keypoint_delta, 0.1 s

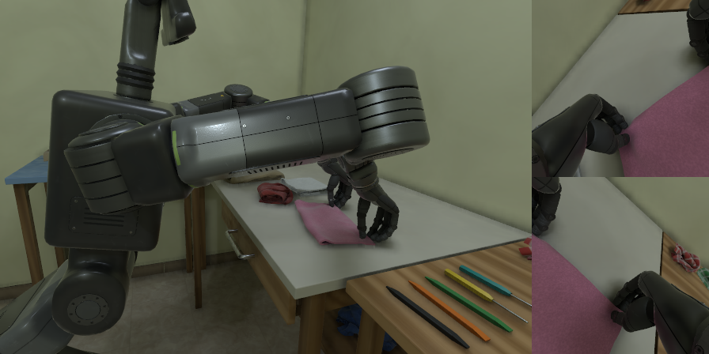R 265 322 683, -14 99 -4, 95 14 28, 8, tips 15 34 125, 21 58 125, 4 57 125, -12 58 121, -28 57 109. L 232 322 887, -14 99 -1, -99 -14 -9, 6, tips 14 -35 125, 21 -56 126, 4 -55 126, -12 -54 122, -28 -58 109. Base. Camera 1139, 1 26 96, 100 -4 0

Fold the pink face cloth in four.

R500502500504501501489500497t500504500i500495500m500495500r500496500l501494500 L500504500501499502490498501t501498499i500506500m500506500r500506500l500505500
